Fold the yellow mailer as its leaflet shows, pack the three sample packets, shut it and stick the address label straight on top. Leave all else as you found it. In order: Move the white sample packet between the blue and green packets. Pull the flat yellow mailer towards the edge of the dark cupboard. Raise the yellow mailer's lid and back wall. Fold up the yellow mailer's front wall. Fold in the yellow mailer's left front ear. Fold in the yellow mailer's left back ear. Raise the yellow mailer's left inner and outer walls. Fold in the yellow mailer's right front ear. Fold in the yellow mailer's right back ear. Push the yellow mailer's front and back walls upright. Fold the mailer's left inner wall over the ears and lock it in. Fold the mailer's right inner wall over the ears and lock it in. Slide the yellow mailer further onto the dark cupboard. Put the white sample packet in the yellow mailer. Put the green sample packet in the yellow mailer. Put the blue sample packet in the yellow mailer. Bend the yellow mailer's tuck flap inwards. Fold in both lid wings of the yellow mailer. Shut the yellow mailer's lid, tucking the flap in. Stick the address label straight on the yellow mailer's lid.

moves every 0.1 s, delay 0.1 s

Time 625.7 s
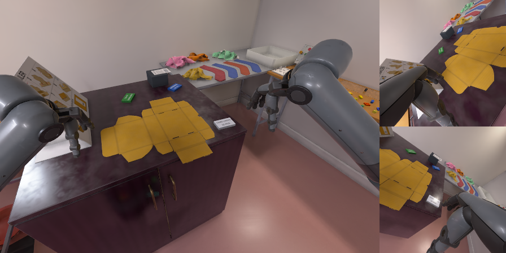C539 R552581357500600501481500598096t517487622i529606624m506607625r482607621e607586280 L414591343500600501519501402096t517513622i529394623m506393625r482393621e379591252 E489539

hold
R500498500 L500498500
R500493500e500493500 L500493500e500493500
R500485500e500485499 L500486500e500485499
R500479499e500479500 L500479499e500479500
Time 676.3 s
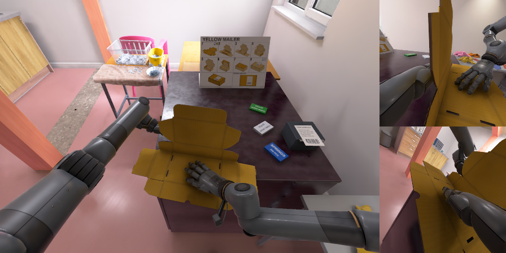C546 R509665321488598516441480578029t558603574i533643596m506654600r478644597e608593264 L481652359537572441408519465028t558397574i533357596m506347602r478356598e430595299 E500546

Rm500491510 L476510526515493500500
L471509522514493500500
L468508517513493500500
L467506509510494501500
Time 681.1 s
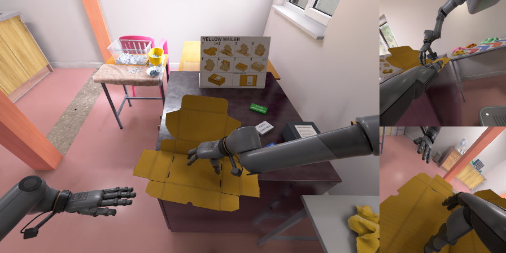C546 R510646335500600507406498533096t522491623i529607623m506608625r487540568e599548292 L428658293546587480415536462028t558397574i533357596m506347602r478356598e381596214 E500546

R500501499 L502502499501500500500
R502509498500499500500 L512513494506499499500
R504517497 L524527488513497498500
R504517497 L530533485517496497500
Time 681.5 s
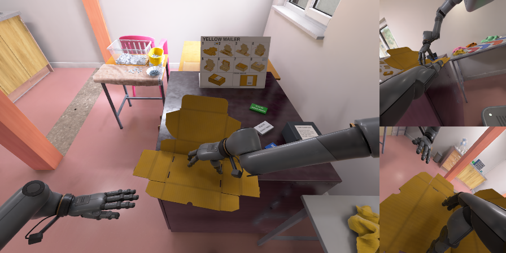C546 R511649335500600507405498532096t517487622i529607623m506608625r487540567e599550291 L432662292547587486416540464028t558397574i533357596m506347602r478356598e382598212 E500546

R502513498 L530533485517495497500e525515475
R500511499 L530534485517495498500
R500510500 L528532486516496498500
R501507500 L518520492510498498500
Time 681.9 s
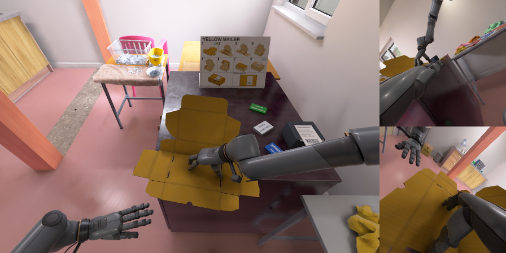C546 R511654334499600508405497532096t517486622i529607623m506607624r487540567e599555292 L445677286551585512420552470028t558397574i533357596m506347602r478356598e393605202 E500546

R501507500499500499500 L506507498
L501501502500500500500
hold
Rt500502501 L501500501
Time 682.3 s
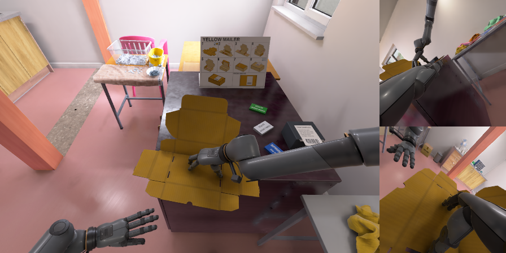C546 R511654335499600508405497532096t517486621i529607623m506607624r487540567e600556292 L448681285552584518421555472028t558397574i533357596m506347602r478356598e399608199 E500546

Rt500503501 L509500503
L519500506
L524499508
Rt500503501 L526500508
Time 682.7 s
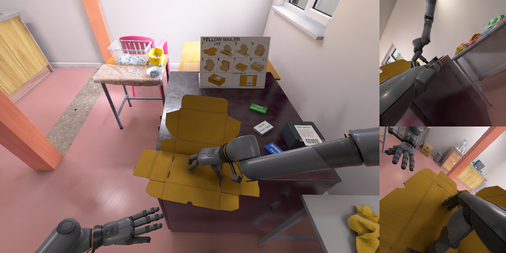C546 R511654335499600508405497532096t517486621i529607623m506607624r487540567e600556292 L454680287552584518421555472028t558397574i533357596m506347602r478356598e399609200 E500546

Rt500504501 L526500508
L525499508
Rm500501501 L524500508
L524500508
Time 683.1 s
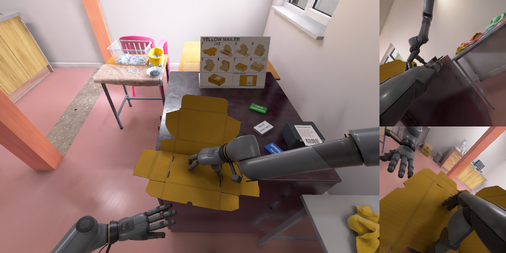C546 R511654335499600508405497532096t517486621i529607623m506607624r487540567e600556292 L465680290551584518421554472028t558397574i533357596m506347602r478356598e402612202 E500546

L523498507499500500500
Rt500504502 L521496506498500500500
L517491503495500499500
Rt500505501 L512487500492501498500
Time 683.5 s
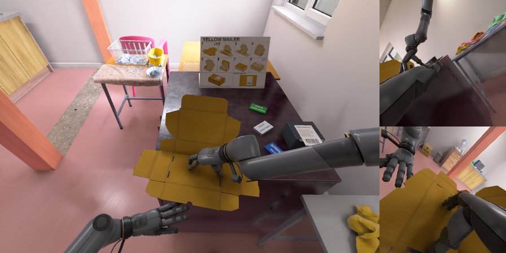C546 R511654335499600508405497532096t517486622i529607623m506607625r487540567e600556292 L475679292552584516421554471028t558397574i533357596m506347602r478356598e404615205 E500546

L506483498489501498500r500499499
L503480496487501497500
L501478497485501497500
Rt500503502 L500476499484501498500r500498497
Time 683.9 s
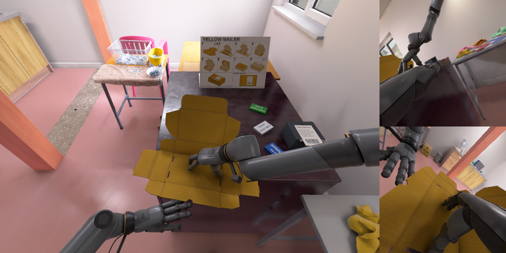C546 R511654335499600508405496532096t517488621i529607623m506607625r487540567e600556291 L478671290555584500423551462028t558397574i533357596m506347602r478357599e401614207 E500546

L500475501484502499500
L500475503483502499500
L500475506482502499500
L500475508482502499500r500496494
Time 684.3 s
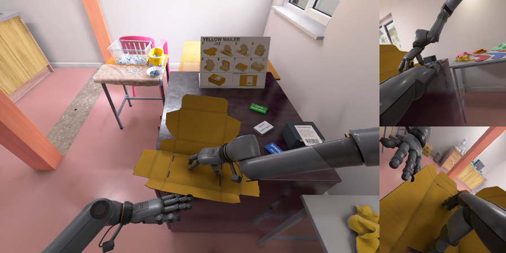C546 R511654335499600508405497532096t517487622i529607623m506607625r487540567e600556292 L478661289556580477422540451028t558397574i533357596m506347602r478358600e396612212 E500546

L501477511483502499500r499495494
L501478513483502500500r499495494
L501479516483501500500
L501480520483501501500r500496495
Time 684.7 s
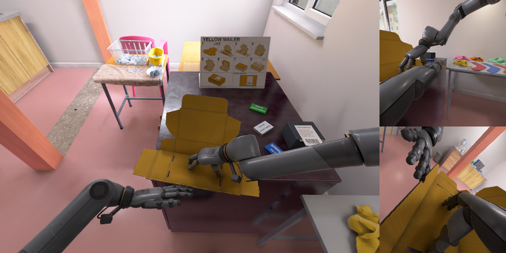C546 R511654335499600508405497533096t517488622i529607623m506608625r487540567e600556292 L478650292555570454421526445028t558397574i533357596m506347602r478358599e393613223 E500546

Rt501503500m500499500 L502483523484502502500r499494493
L502487525485502502500
L501493526488503503500r499493492
L500497524492503505500r499494493
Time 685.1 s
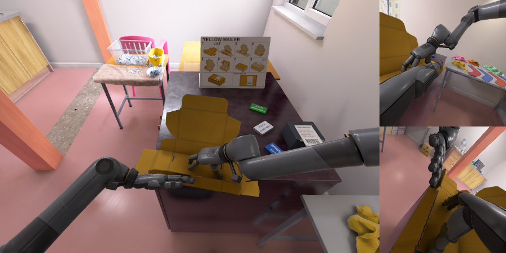C546 R511654335499600508405497533096t517488621i529607623m506607624r487540567e600556292 L479643300550559437418509443028t558397574i533357596m506347602r478357598e393614237 E500546

R501507499t500501500 L496497511498501502500r499494493
Rt500498499m500499501 L491496497503498498500r499494492
Rt499495498 L491498494r499495493
hold
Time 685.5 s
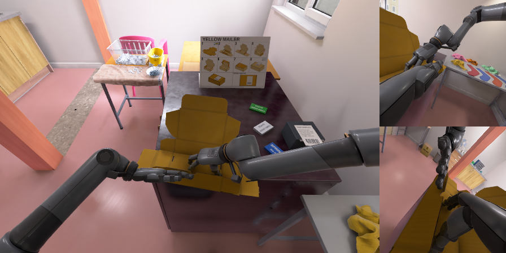C546 R511654335499600508405497532096t517488621i529607623m506608624r487540567e600556291 L477641301548558434417506444028t558397574i533357596m506347602r478353594e393613243 E500546

Rm500499501 L499502502501499500500r500497496
hold
hold
R500507503498498498500 L491504492499497499500r500497495
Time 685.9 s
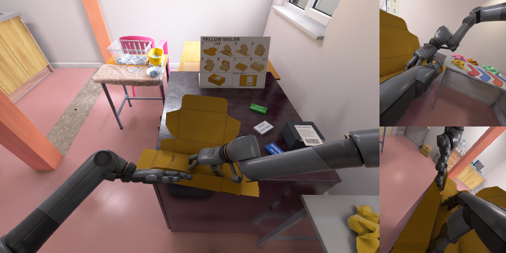C546 R511654335499600509405496532096t517484619i529607623m506608624r487540567e600557291 L477641301549558435417507444028t558397574i533357596m506347602r478353594e392613241 E500546

R499507508498497498500 L483506482499494498500
R499507511499498498500m500499502 L479507479499493497500r500499497
R499507511499498498500 L478506480498493497500r500499498
R499507512499498498500 L477505485497491498500r500499498
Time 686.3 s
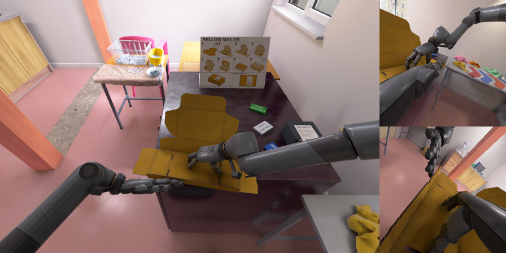C546 R510654338497600508404495529096t517483619i529607623m506606625r487540567e597554294 L470643294556556439422509438028t558397574i533357596m506347602r478353594e389610231 E500546

R500507513499498497500 L474504491497489498500r500500499
R500507512498498497500 L470502497498488498500r500500499
R499507512498498497500 L468501502497486498500
R499507512499498497500 L467500506496484498500r500499498
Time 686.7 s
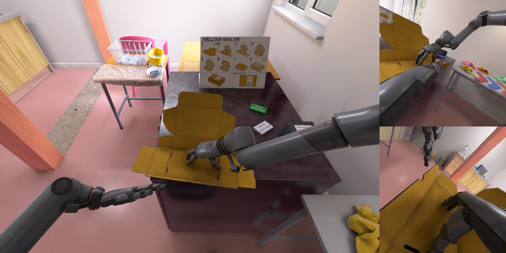C546 R509654342497600508403495524096t517483619i529607623m506607625r487540567e591549299 L458644290567553448435509425028t558397574i533357596m506347602r478356598e387605216 E500546

R500507512499498497500 L468500510496484498500r500499498
R500507512499498497500m500500501 L475500517497484498500r500499498
R500507512499499497500m500499500 L483501526497484497500r500498497
R501507509499500497500t499500500m500499500 L491501534496485495500
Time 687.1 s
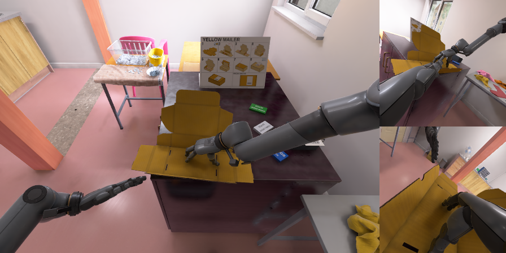C546 R508654347497600508402495520096t517483619i529607623m506607625r487540567e584545303 L446643296580548465456507410028t558397574i533357596m506347602r478358600e389603207 E500546

L496501540496486494500r500497497
L499501543497485494500e505512517
Rm500499501 L500501543497484495500r500497496
L500501543497484495500r500498497
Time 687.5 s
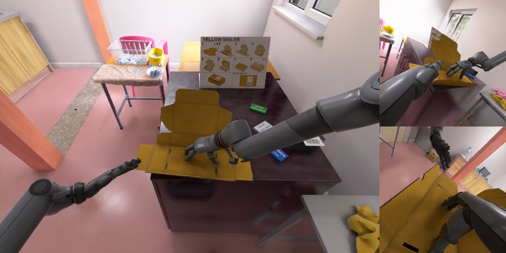C546 R508654348497600508402496520096t517483619i529607623m506608624r487540567e581544304 L444643314591538482478505402028t558397574i533357596m506347602r478356598e391608212 E500546

L500500543497485494500r500500499
Rt499500500 L499501543497485494500r500501501
L500501540497485495500r500501501
Rm500498501 L501501525498490497500
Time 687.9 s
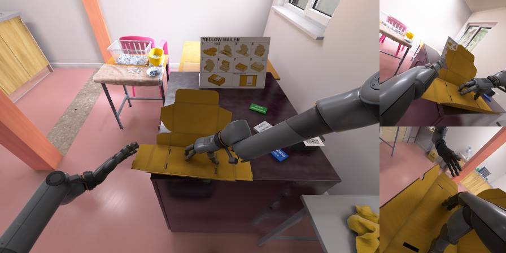C546 R508654348497600508402496520096t516483619i529607623m506608624r487540567e581544304 L444643333596529502501501400028t558397574i533357596m506347602r478356597e395613219 E500546

L501501509
hold
hold
hold
Rm500497501 Lt503502501i500502502
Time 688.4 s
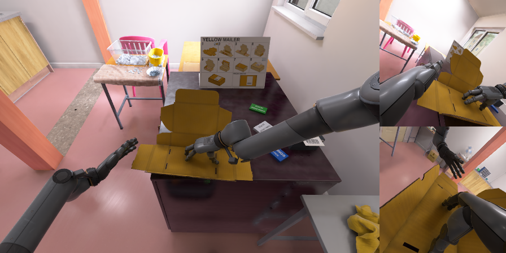C546 R508654348497600508402496520096t516483619i529607623m506608624r487540567e581544304 L444643337596527507507500400028t558397574i533357596m506347602r478356597e396615222 E500546

Lt517516510i499509510m500506506r501508508
Rm500497502 Lt521544528i497522520m500520516r505546523
Lt502572542i497530522m500530518r508588505
Lt461588540i498522514m500536514r507587465
